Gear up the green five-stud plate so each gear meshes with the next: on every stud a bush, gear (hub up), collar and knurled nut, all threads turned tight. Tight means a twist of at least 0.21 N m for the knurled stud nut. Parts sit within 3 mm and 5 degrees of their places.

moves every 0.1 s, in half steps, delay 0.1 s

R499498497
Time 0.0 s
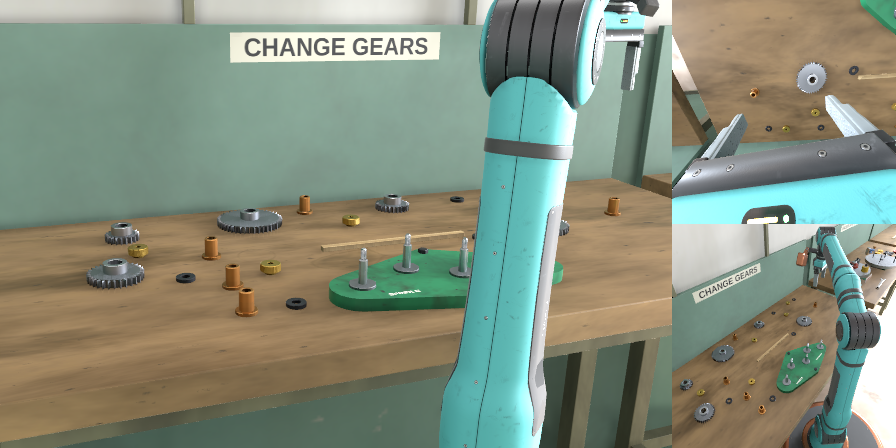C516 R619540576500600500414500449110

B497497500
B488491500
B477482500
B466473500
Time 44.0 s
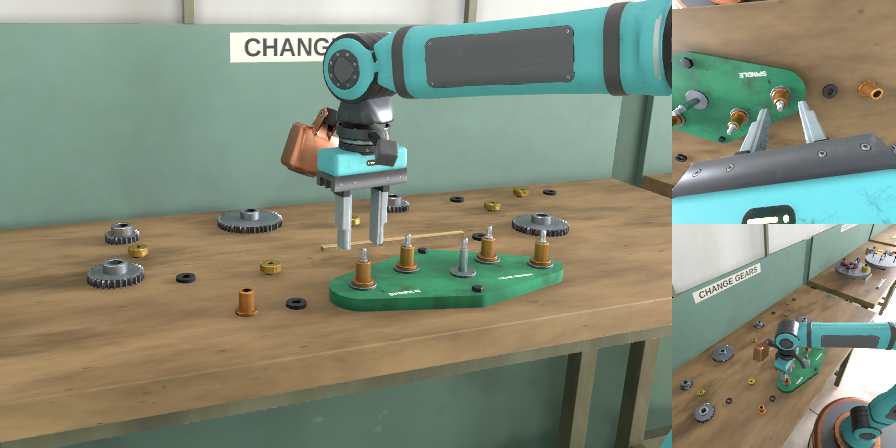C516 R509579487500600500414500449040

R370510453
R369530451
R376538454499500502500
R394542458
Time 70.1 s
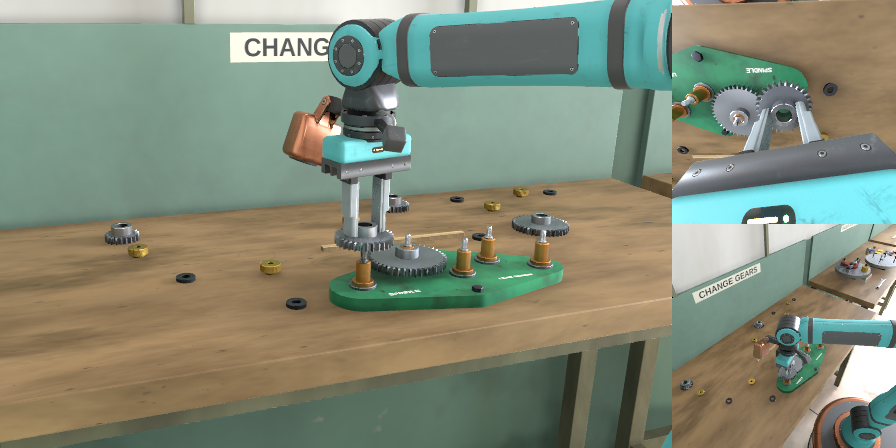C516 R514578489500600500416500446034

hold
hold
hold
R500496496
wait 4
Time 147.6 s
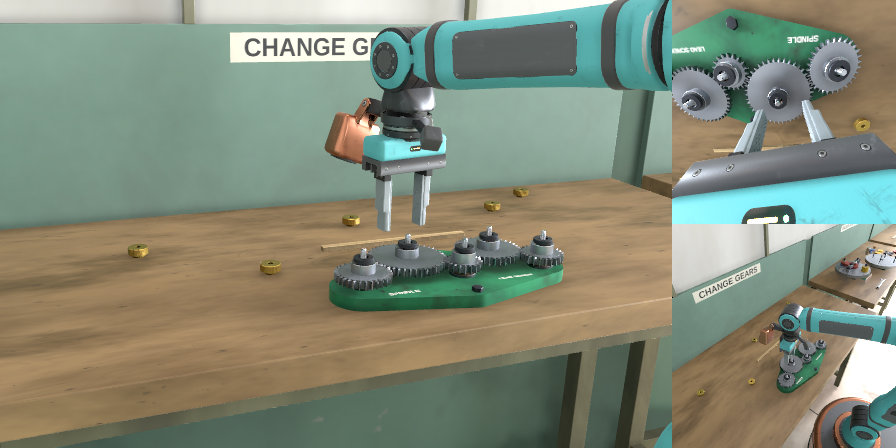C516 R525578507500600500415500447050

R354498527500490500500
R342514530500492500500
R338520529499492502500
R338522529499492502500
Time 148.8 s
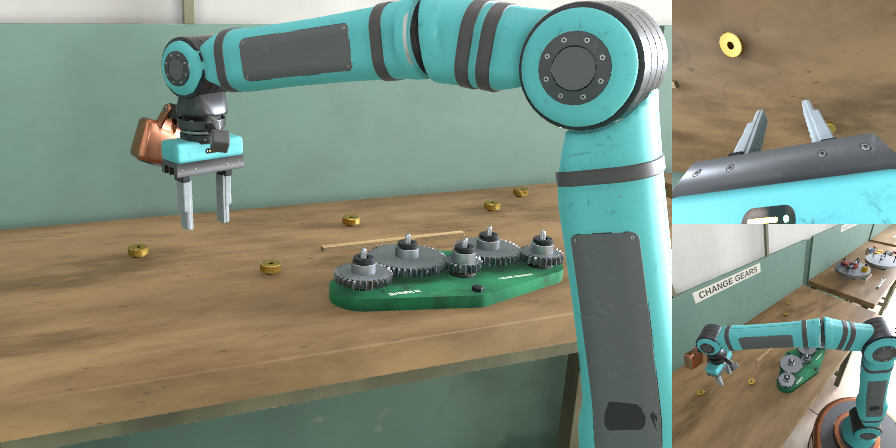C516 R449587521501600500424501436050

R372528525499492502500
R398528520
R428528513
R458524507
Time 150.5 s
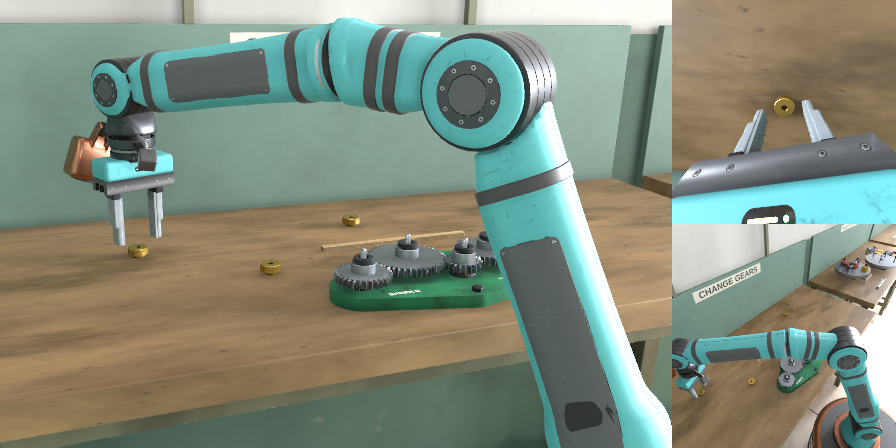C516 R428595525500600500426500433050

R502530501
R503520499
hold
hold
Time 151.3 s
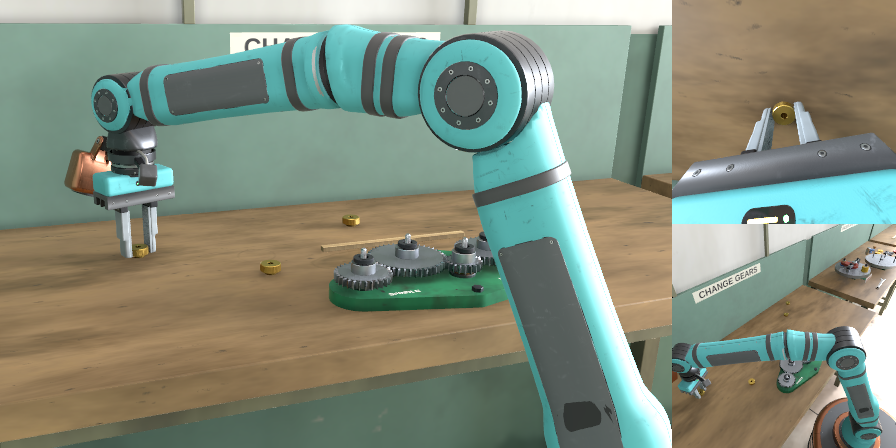C516 R428600525500600500426500433029

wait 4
R503484499
R507466498500496500500
R523438492502484501500
R546420481502468501500
R585422465499454502500
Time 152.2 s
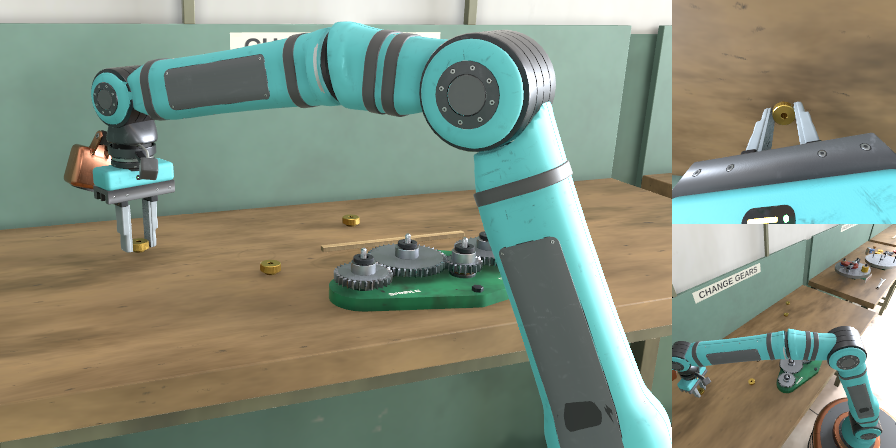C516 R429596525501600500428500431029

R619438450500446500500
R641456441500442500500
R652468435500440500500
R655476434498440499500
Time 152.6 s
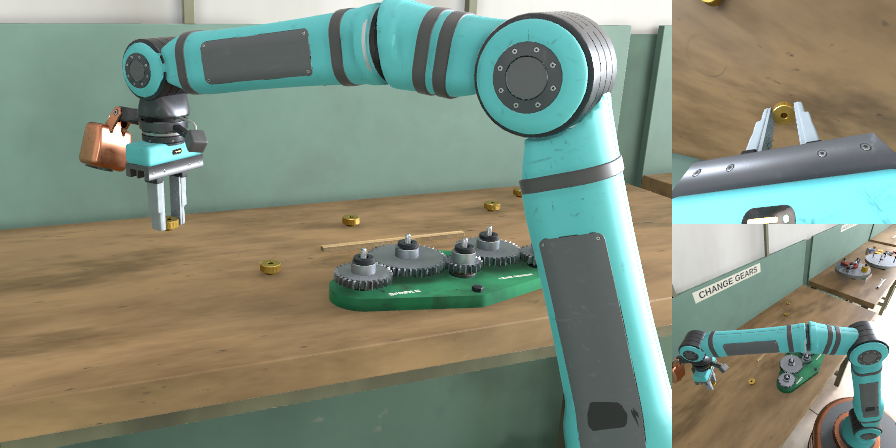C516 R444586519500600501449500414029

R657478433498440499500
R657478433498440499500
R657478433500438500500
R657478433500438500500
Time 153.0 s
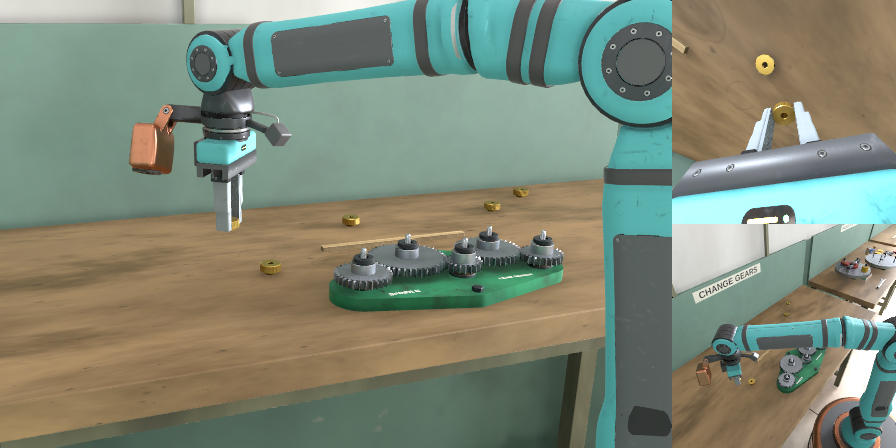C516 R472582507500600500484500401029

R657478433500438500500
R652478435501442498500
R645480437501444498500
R627486445501454498500
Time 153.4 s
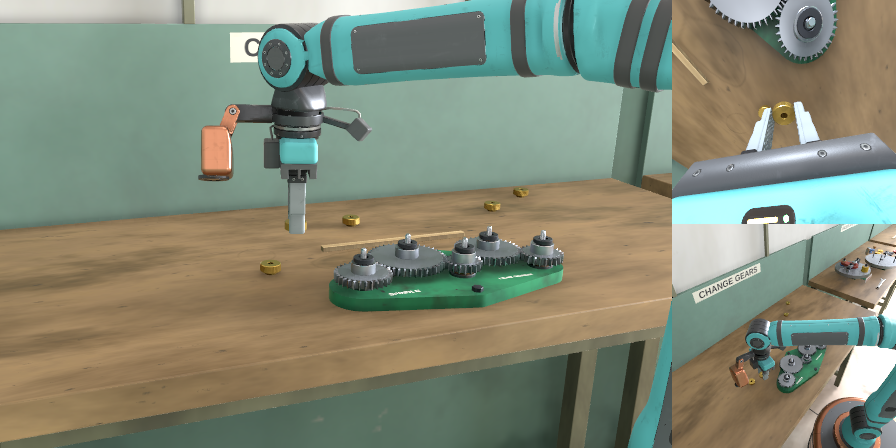C516 R496579497499600500518501402029

R606494454498466499500
R575504467498480499500
R547512480
hold
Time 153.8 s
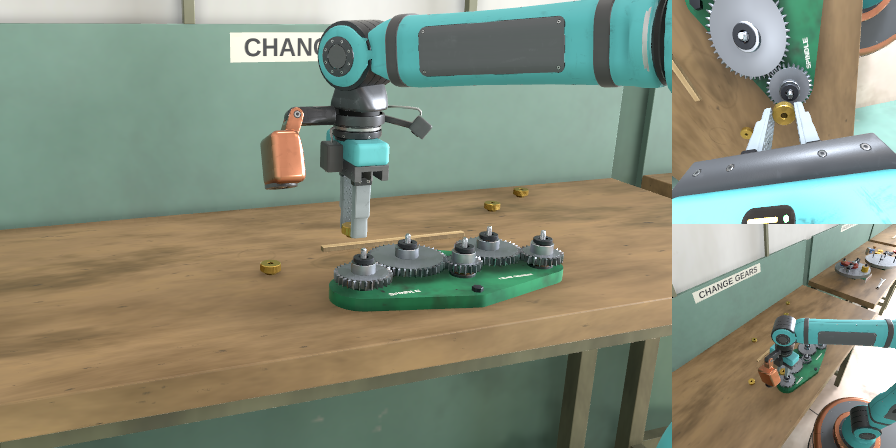C516 R512578490499600500535500406029

R510506495
hold
hold
R501498498
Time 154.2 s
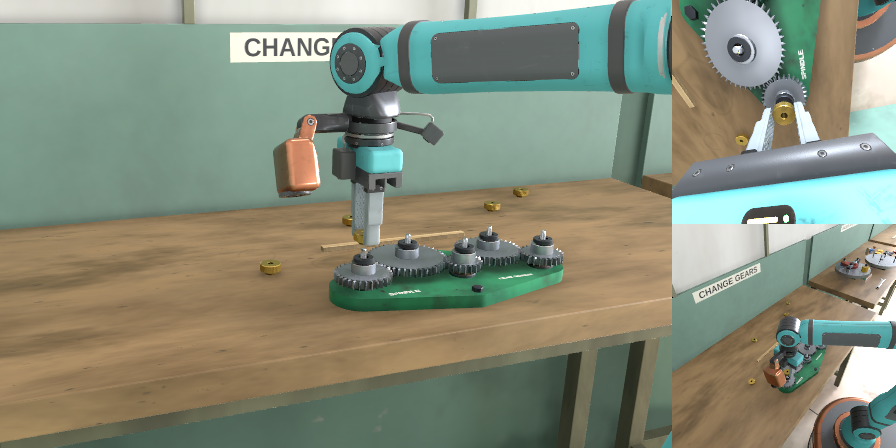C516 R514580489500600500536500407029

hold
hold
hold
R501498498
R499498497
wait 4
R501502498
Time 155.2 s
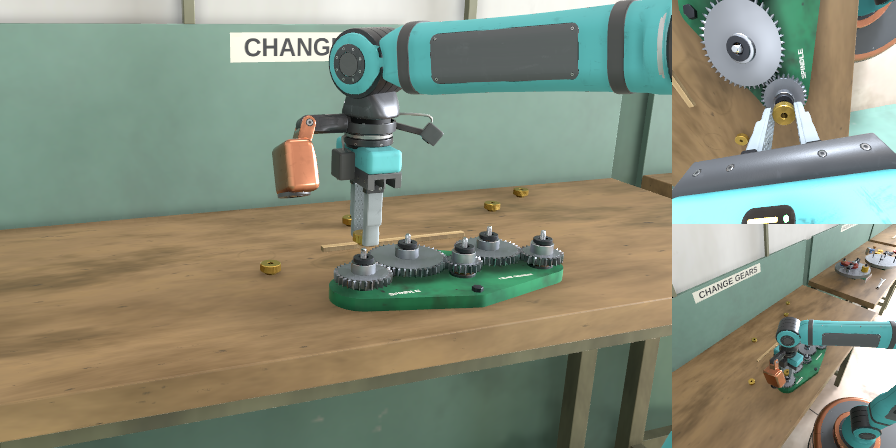C516 R514580489500600500536500407029

R501508498
R501512498
R503512499
R503512499
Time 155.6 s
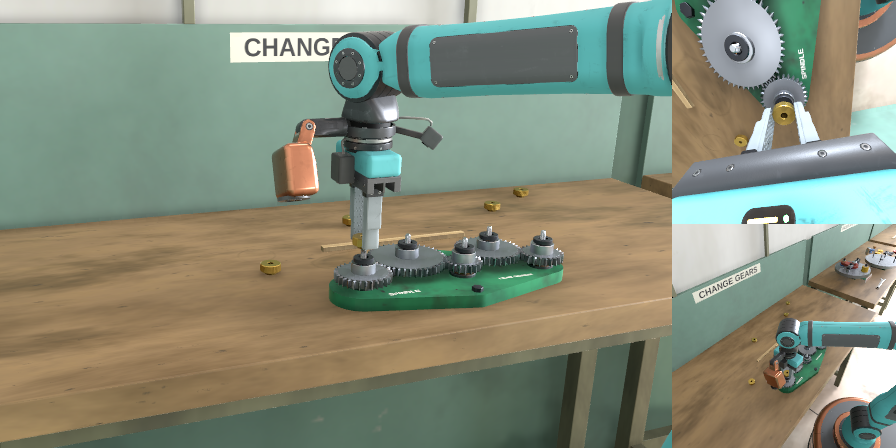C516 R514582489500600500536500407029

R503512499
R501510498
hold
hold
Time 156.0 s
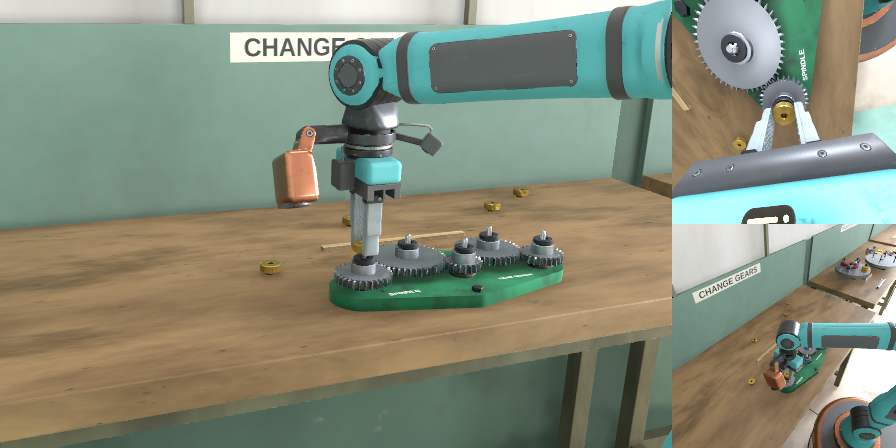C516 R514583489500600500536500407029

R501502498500502500500
R501502498500510500500
R501502498500528500500
R501502498500564500500
R501502498500602500500
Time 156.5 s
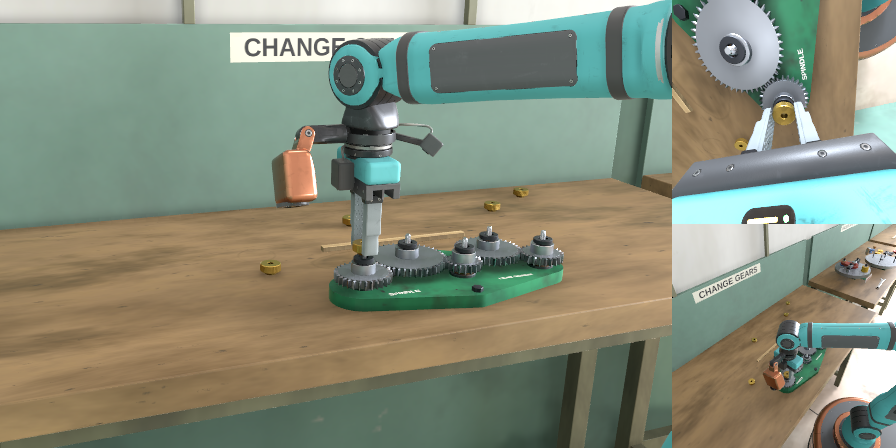C516 R514583489500600500532500405029

R501502498500630500500
R501502498500644500500
R501502498500648500500
R501502498500650500500
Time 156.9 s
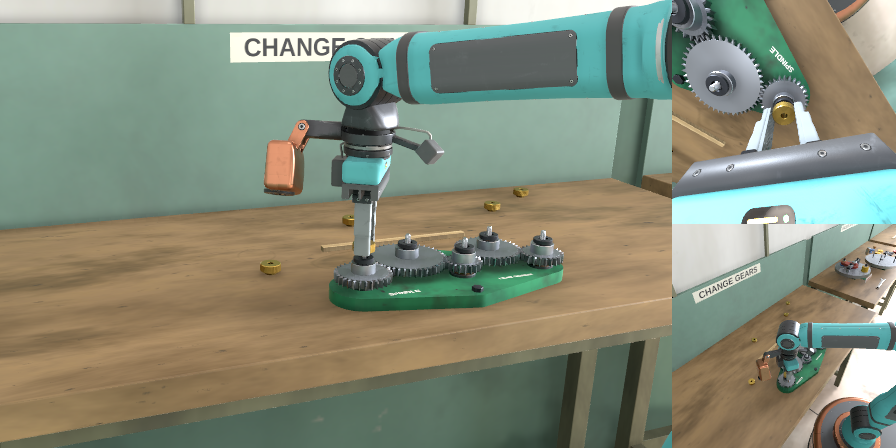C516 R514584489500600500471500404029

R501502498500650500500
R501502498500652500500
R501502498500652500500
R501502498500652500500
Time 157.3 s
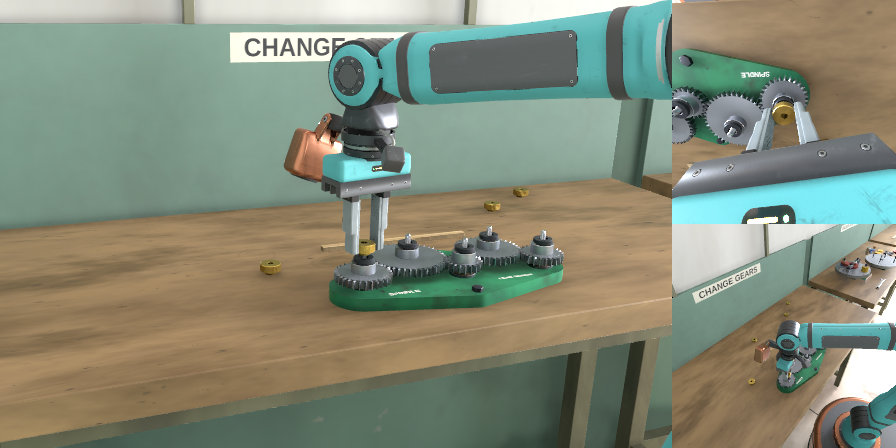C516 R514584489500600500410500456029

R501502498500650500500
R501502498500650500500
R500502500500652500500
R500502500500652500500
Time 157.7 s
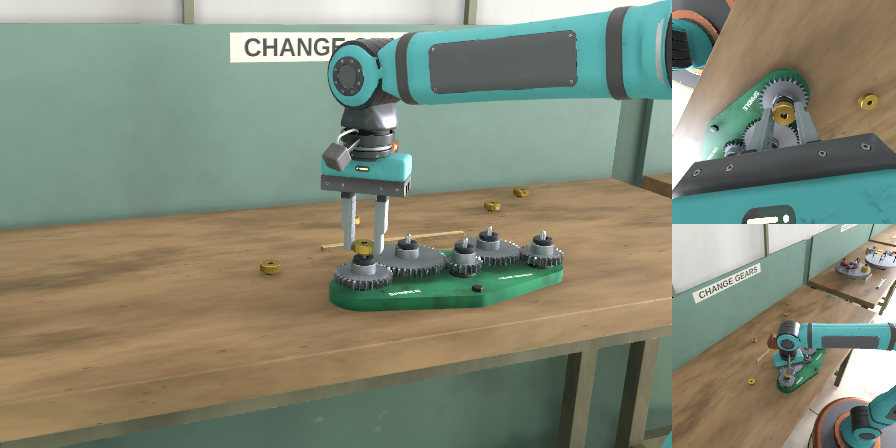C516 R514584489500600500411500545029

R500502500500652500500
R500502500500650500500
R503502499500650500500
R503502499500650500500
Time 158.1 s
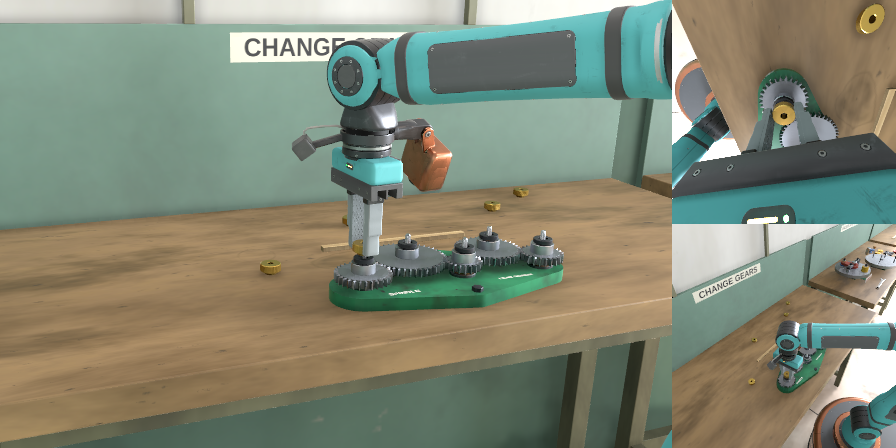C516 R514584489500600500473500596029

R503502499500642500500
R503502499500602500500
R503502499500556500511
R503502499500512500500
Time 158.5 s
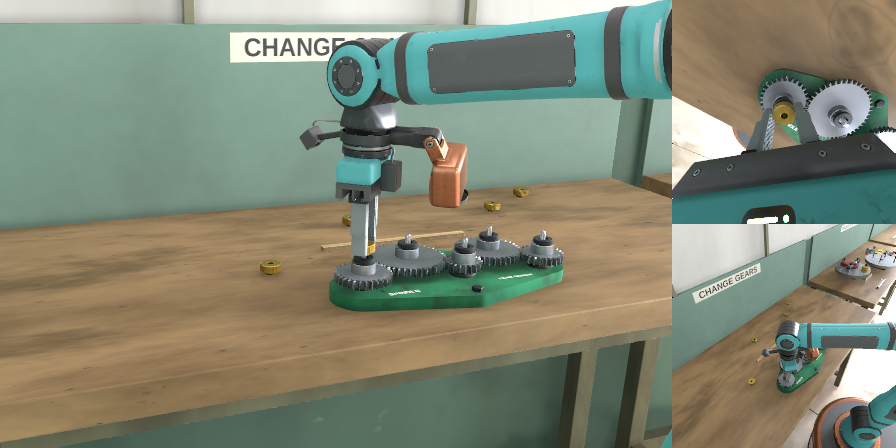C516 R514584489500600500537500593029

R501502498500478500500
R501498498500434500500
R501496498500396500500
R501496498500372500500
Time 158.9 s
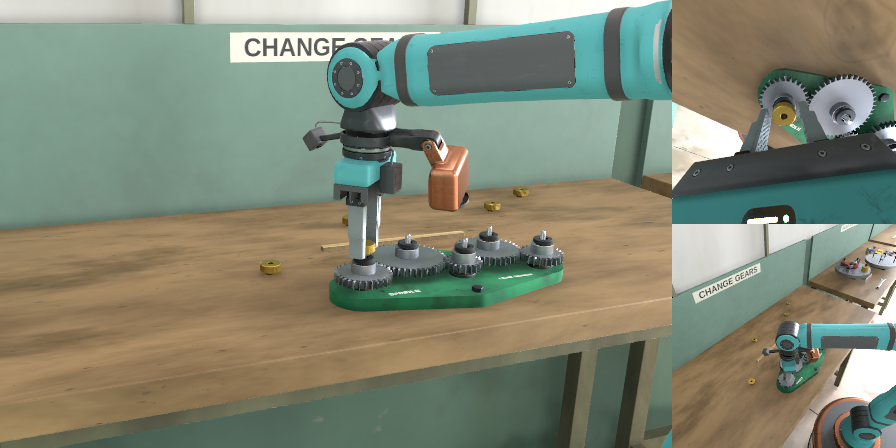C516 R514584489500600500526500596040

R503496499500360500500
R503496499500356500500
R503496499500354500500
R501498498500354500500
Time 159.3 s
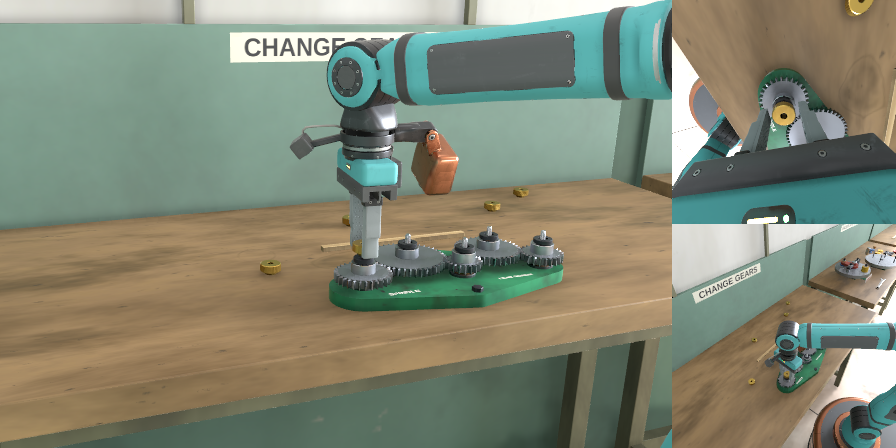C516 R514584489501600500452501588040

R501498498500354500500
R501498498499354502500
R503498499499354502500
R503498499499354502500
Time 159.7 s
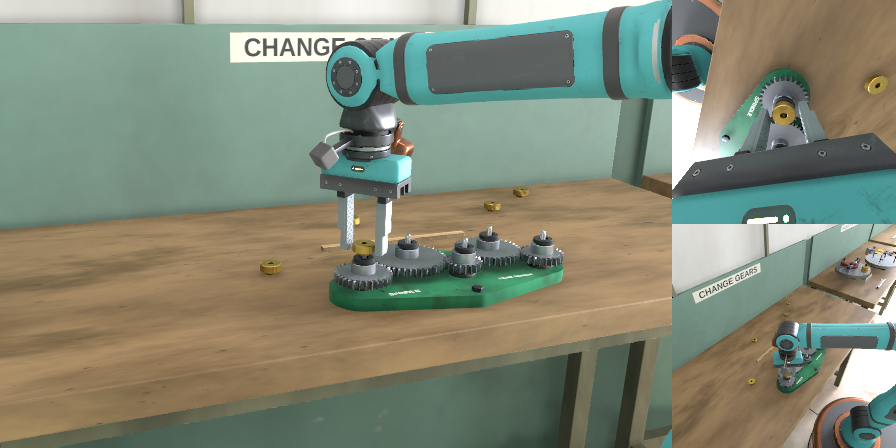C516 R514584489501600500404501527040

R503498499502354501500
R501498498502354501500
R501498498500354500500
R501498498500354500500
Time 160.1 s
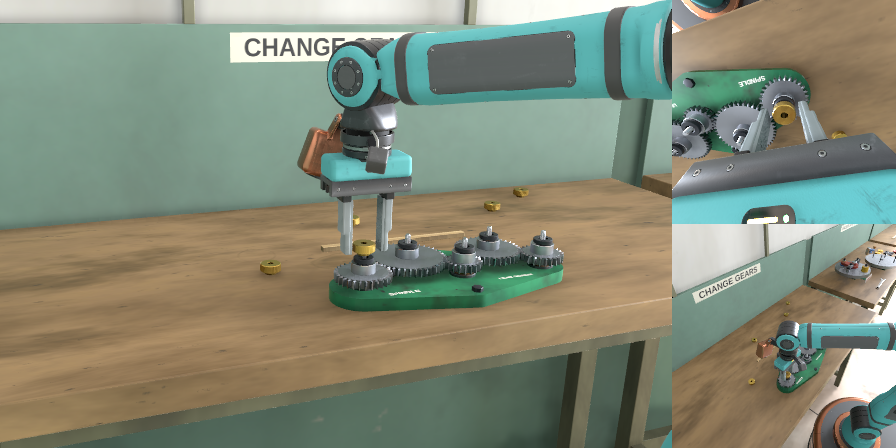C516 R514584489500600500414501449040

R501498498499354502500
R503498499499354502500
R503498499500354500500
R502498501500354500500
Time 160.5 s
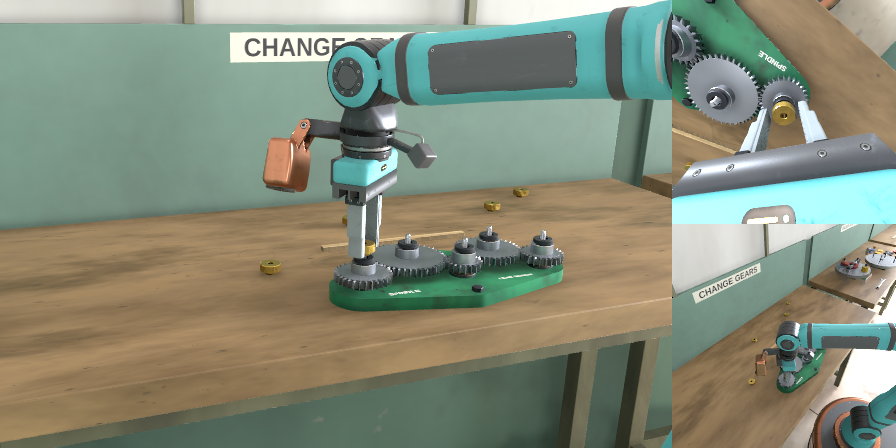C516 R514584489500600500477500403040

R500498500500354500500
R501498498498354499500
R501498498498354499500
R501498498500354500500
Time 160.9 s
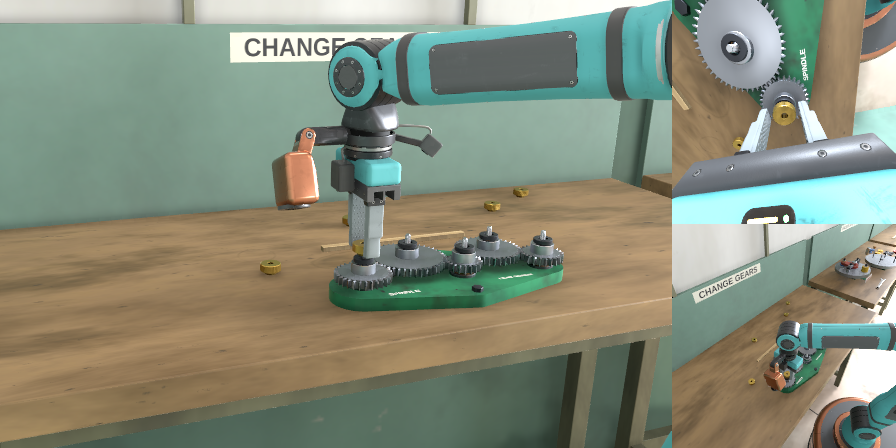C516 R514584489500600500546500411040

R501498498500356500500
R501498498500354500500
R501498498500354500500
R503498499500354500500
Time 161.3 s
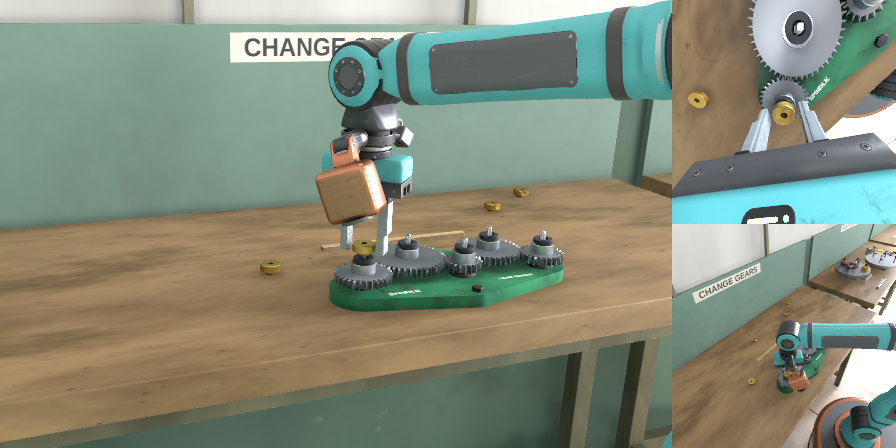C516 R514584489500600500598500481040

R503498499500354500500
R503498499501378498500
R501498498501422498500
hold
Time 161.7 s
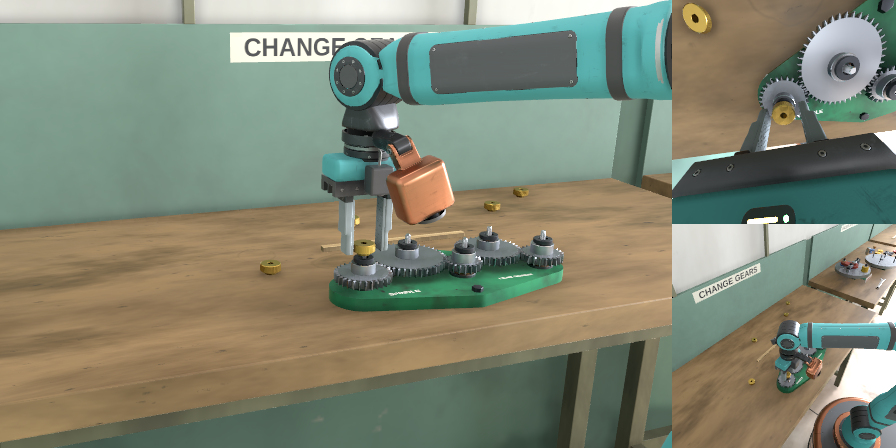C516 R514584489500600500588501547040

R501498498500486500500
hold
hold
hold
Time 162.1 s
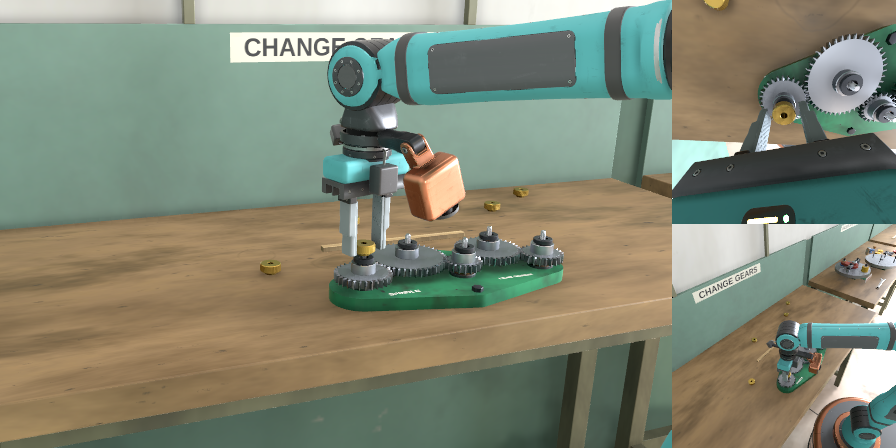C516 R514584489500600500579500561040

hold
R501498498500512500460
R501498498500528500500
R501498498500564500500
R501498498500600500500
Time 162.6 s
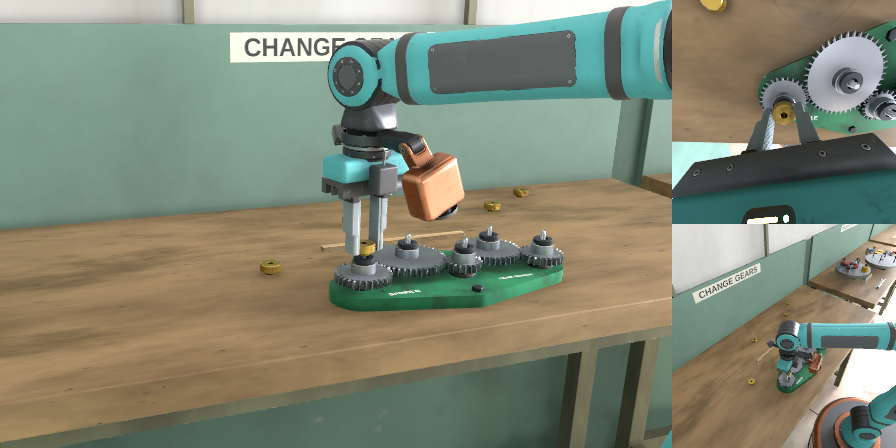C516 R514584489500600500584500554029

R501498498500628500500
R502498501500640500500
R502498501500644500500
R502498501500644500500
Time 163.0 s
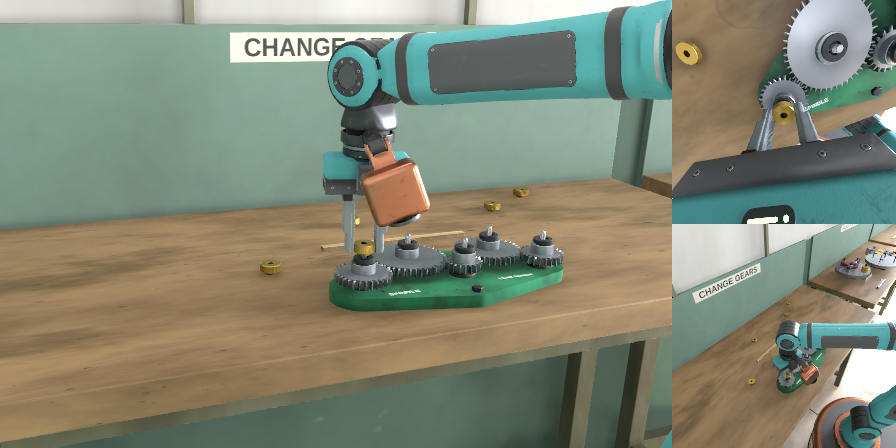C516 R514584489500600500599500490029

R503498499500646500500
R503498499500646500500
R503498499500646500500
R503498499500646500500
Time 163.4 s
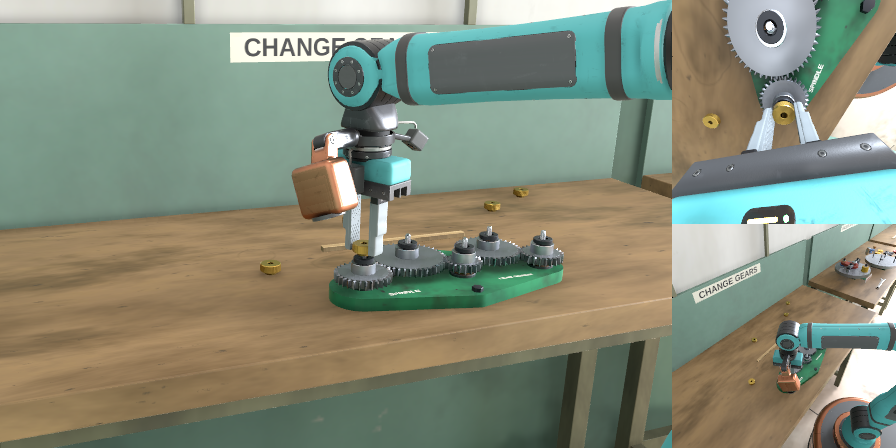C516 R514584489500600500562500422029

R503498499500646500500
R503498499500646500500
R503498499500646500500
R503498499500646500500
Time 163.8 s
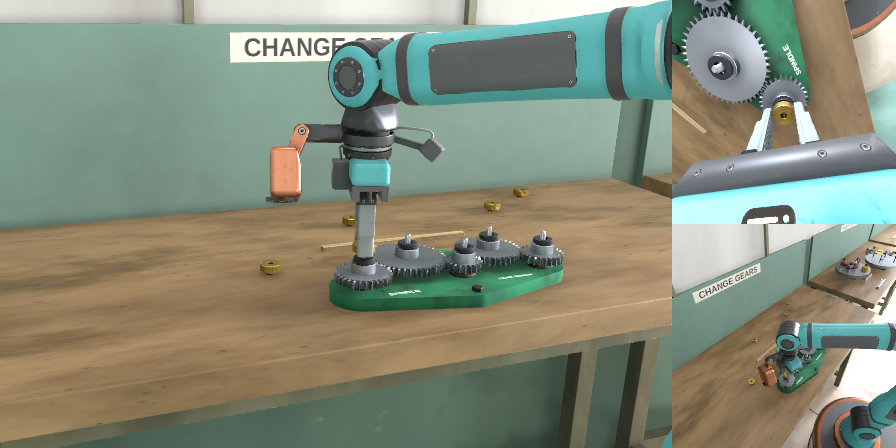C516 R514584489500600500496500400029

R503498499500646500500
R503498499500646500500
R503498499500646500500
R503498499500646500500
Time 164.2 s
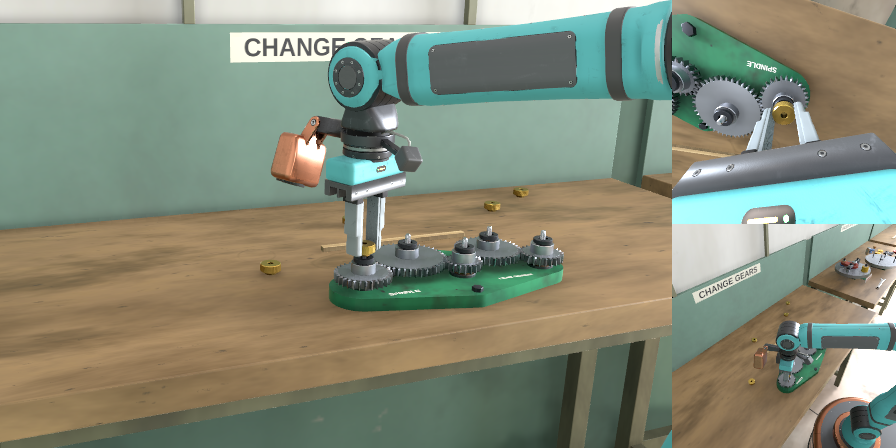C516 R514584489500600500425500433029

R503498499500646500500
R503498499500646500500
R503498499500646500500
R501498498500646500500
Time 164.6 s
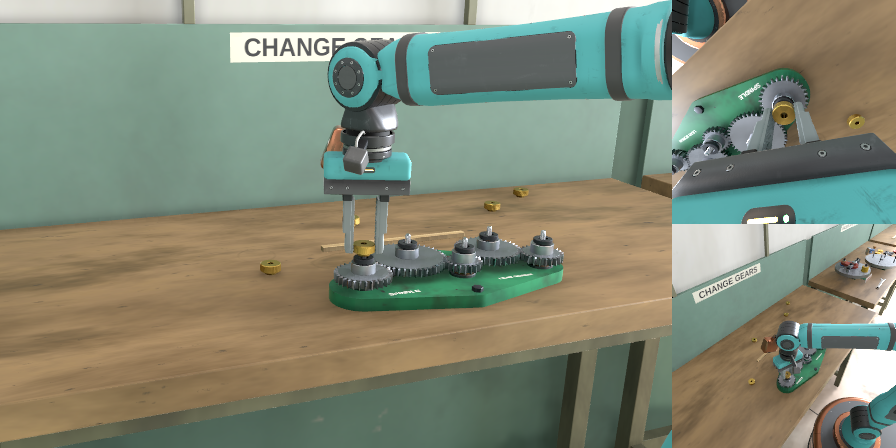C516 R514584489500600500402500517029

R501498498500646500500
R501498498500646500500
R501498498500646500500
R501498498500646500500
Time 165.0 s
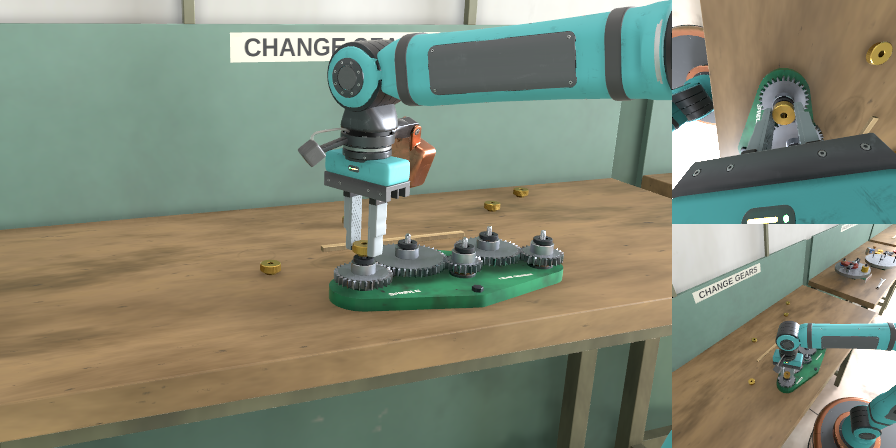C516 R514584489500600500436500577029

R501498498500646500500
R501498498500646500500
R501498498500626500500
R501498498500584500500
